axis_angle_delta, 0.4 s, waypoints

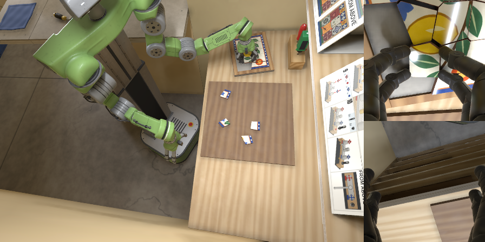R 392 -200 972, 0 0 -100, -19 98 0, 126, tips 18 -74 147, 18 74 147, -18 74 147, -18 -74 147. L 438 476 914, 13 8 -99, 85 51 15, 36, tips 18 26 146, 18 -26 146, -18 -27 146, -18 28 147. Base. Camera 754 -343 2050, -35 23 -91, 82 54 -18

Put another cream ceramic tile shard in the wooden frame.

right position: 0.0 0.0 0.0
left position: -0.1 0.3 0.0; rotation: 0.74 -0.64 0.19 0.1; gripper: 2.1; thumb: 0.0 -0.5 -0.1; index: 0.0 0.6 -0.1; middle: 0.0 0.7 -0.1; ring: 0.0 -0.7 -0.1
base: 0.0 0.0 0.0
